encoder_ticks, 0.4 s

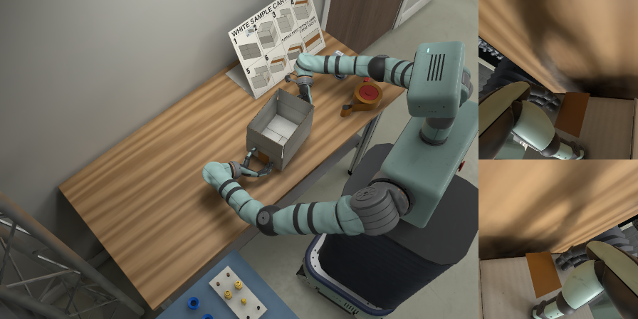R joints 52 33 -45 48 164 -121 172, 483 -115 75, -1 100 -1, -81 -2 -59, 66, tips 12 0 105, 18 79 105, 3 79 105. L joints 52 34 -45 49 164 -120 172, 483 116 76, 0 -100 -1, 81 -1 59, 66, tips 13 -1 104, 18 -79 105, 3 -79 105. Torso joints 261. Base. Camera 60 757 1419, 31 -38 -87, -81 -59 -4
2639,2426,1533,2599,3916,677,4002,66,12,0,105,18,79,105,3,79,105,2635,2432,1531,2607,3917,687,4000,66,13,-1,104,18,-79,105,3,-79,105,261,0,0,2048

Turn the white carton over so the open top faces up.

2634,2423,1538,2610,3908,697,3999,65,12,0,104,18,78,105,4,77,106,2632,2429,1535,2618,3910,704,3997,65,12,-2,105,18,-79,105,4,-80,106,261,2,-4,2049
